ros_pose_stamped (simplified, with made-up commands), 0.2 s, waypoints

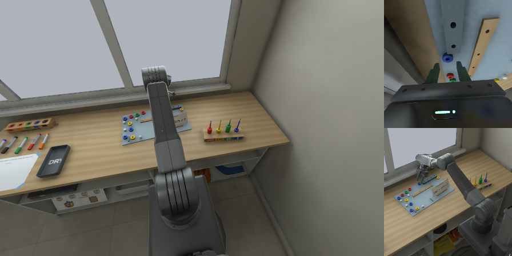R 780 80 50, -4 42 -91, -100 -10 0, 42. Base. Head -11 49. Camera -90 -15 764, 64 -13 -76, -20 -98 0
pose: {position: {x: 0.7802, y: 0.0798, z: 0.0498}, orientation: {x: -0.723, y: 0.656, z: 0.160, w: 0.145}}
gripper: {position: 0.0420}
base: {forward: 0.0000, left: 0.0000, turn_left: 0.000}
head: {pan: -0.200, tilt: 0.854}

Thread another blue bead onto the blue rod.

pose: {position: {x: 0.7798, y: 0.0782, z: 0.0498}, orientation: {x: -0.723, y: 0.656, z: 0.160, w: 0.144}}
base: {forward: 0.0001, left: -0.0002, turn_left: -0.001}
head: {pan: -0.197, tilt: 0.852}
